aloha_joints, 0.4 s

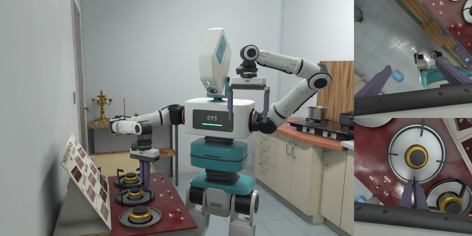R joints 76 52 -74 117 -95 98 68, 402 -220 103, 0 0 -100, -9 -100 0, 7. L joints 159 44 -110 108 -36 105 -118, 286 200 416, 0 1 -100, 0 -100 -1, 128. Torso joints 391. Base. Camera 1514 491 638, -88 -44 -18, -44 90 -1
[2.769, 0.777, -1.921, 1.885, -0.632, 1.838, -2.058, 1.00, 1.322, 0.916, -1.284, 2.041, -1.666, 1.717, 1.190, 0.05, 0.391, 0.000, 0.000, 0.000]

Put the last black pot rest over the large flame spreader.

[2.769, 0.777, -1.921, 1.885, -0.632, 1.838, -2.058, 1.00, 1.343, 0.914, -1.269, 2.044, -1.641, 1.740, 1.196, 0.17, 0.391, 0.000, 0.000, 0.000]
